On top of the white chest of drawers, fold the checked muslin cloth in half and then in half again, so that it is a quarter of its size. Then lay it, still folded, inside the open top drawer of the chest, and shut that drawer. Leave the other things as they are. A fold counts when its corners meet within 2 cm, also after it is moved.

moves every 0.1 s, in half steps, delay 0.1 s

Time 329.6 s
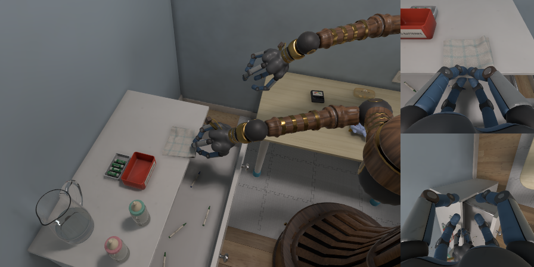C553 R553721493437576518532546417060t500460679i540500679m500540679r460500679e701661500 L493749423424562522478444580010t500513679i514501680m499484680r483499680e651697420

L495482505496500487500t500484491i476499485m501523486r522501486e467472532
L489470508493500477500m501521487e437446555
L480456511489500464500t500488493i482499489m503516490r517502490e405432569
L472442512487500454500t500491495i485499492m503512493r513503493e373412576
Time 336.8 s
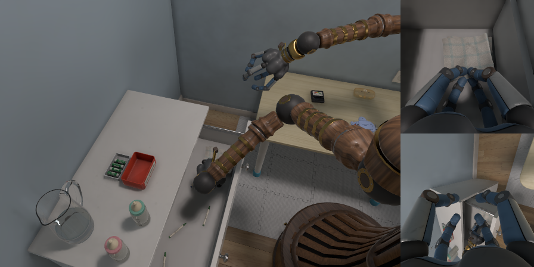C553 R553721493437576518532546417060t500460679i540500679m500540679r460500679e701661500 L513795421518574565582453531006t500512680i513500681m498486679r484498680e580698427

L506476517490500502500
L508458527483500506500
L509446536477500507500
L512442540474500510500e562454529
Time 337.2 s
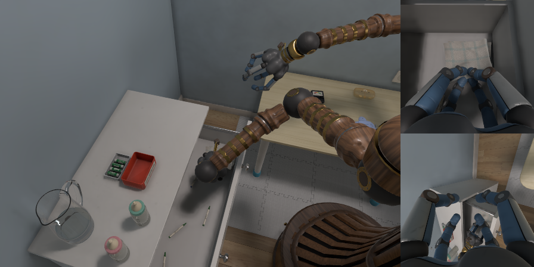C553 R553721493437576518532546417060t500460679i540500679m500540679r460500679e701661500 L513790424516579559583457535006t500512680i513500681m498486679r484498680e587693431

L514442544474498512500
L515444547472498514500
L515446549471498516500
L517450551471496518500
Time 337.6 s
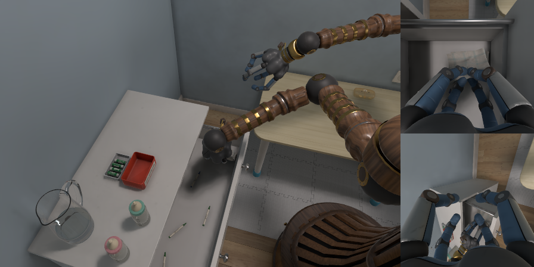C553 R553721493437576518532546417060t500460679i540500679m500540679r460500679e701661500 L516775434507592539586475544007t500512680i513500681m498486679r484498680e605683437

L517452551471496518500
L516458553473498518500
L516464553473498518500
L518468553473498518500
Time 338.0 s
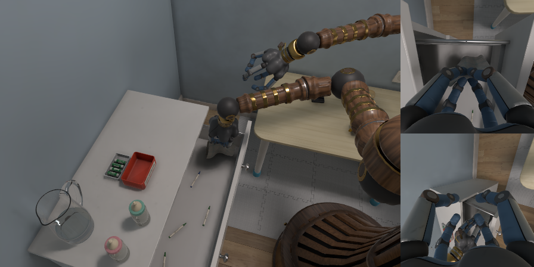C553 R553721493437576518532546417060t500460679i540500679m500540679r460500679e701661500 L519766443495597522587493549007t500512680i513500681m498486679r484498680e625677437

L517472549475498519500e544494490
L511484532484500512500
hold
hold
